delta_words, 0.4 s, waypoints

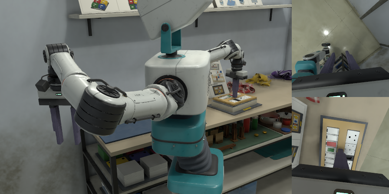R 543 564 1709, -1 100 1, 58 1 -81, 0. L -248 379 777, 0 100 0, -99 0 13, 44. Base. Camera 634, -1 31 95, 100 4 0

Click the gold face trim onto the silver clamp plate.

R left 2 down 2 near 1 tipaway 0 L right 0 B500500500
